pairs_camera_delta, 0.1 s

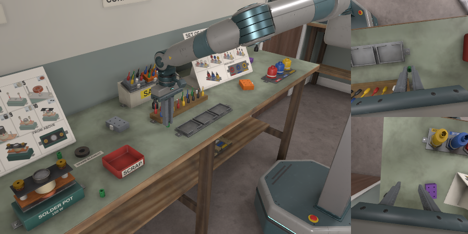R 576 -495 1829, 1 86 52, -70 37 -61, 62. L -31 17 1156, 0 86 51, -67 38 -64, 14. Base. Camera 651, 0 -86 -52

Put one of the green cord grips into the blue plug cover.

R: position x=+0 y=+0 z=+0 | L: position x=+25 y=-36 z=+4 rotation rx=+0.0 ry=+0.0 rz=-0.1 grip=-4 | base forward=+0 left=+0 turn_left=+0.0
